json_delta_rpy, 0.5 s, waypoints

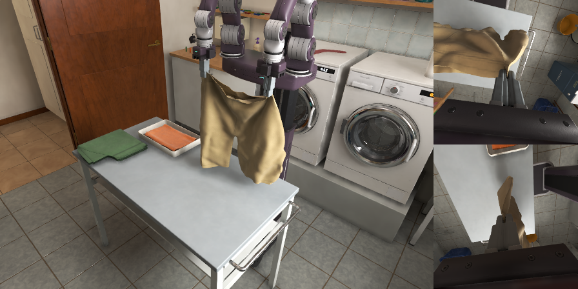R 369 -96 1300, 0 0 -100, -100 0 0, 3. L 362 228 1304, -1 0 -100, 0 100 0, 3. Base. Camera 1279 760 1727, -64 -55 -54, -66 75 2

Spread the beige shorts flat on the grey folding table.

{"right": {"position": {"x": -0.6, "y": -0.4, "z": 0.6}, "rotation": {"roll": 0.0, "pitch": 0.0, "yaw": 0.1}, "grip": 0.00}, "left": {"position": {"x": -1.2, "y": -1.4, "z": 0.1}, "rotation": {"roll": 0.0, "pitch": 0.1, "yaw": 0.0}, "grip": 0.06}, "base": {"forward": 0.0, "left": 0.1, "turn_left": 0.0}}
